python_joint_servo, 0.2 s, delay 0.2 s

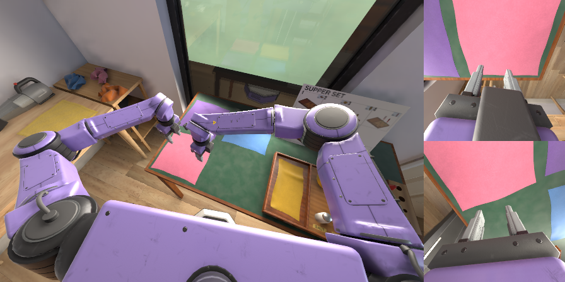R joints 97 -1 70 89 74 83 -3, 401 99 106, 0 -1 -100, 92 -40 0, 47. L joints 66 62 103 110 45 103 81, 471 263 105, 1 0 -100, -92 40 -1, 47. Torso joints 767. Base. Head 10 58. Camera 118 12 689, 52 9 -85, 17 -99 0
right.servo_j([1.687, -0.020, 1.216, 1.551, 1.287, 1.456, -0.056])
right.gripper.move(0.047)
left.servo_j([1.156, 1.082, 1.795, 1.915, 0.777, 1.800, 1.421])
left.gripper.move(0.047)
torso.move(0.767)
base.move(0.000, 0.000, 0.000)
head.move(0.172, 1.011)

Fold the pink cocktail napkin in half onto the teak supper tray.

right.servo_j([1.578, -0.156, 1.156, 1.332, 1.284, 1.389, -0.304])
left.servo_j([1.009, 1.191, 1.811, 1.919, 0.792, 1.633, 1.617])
head.move(0.171, 1.011)
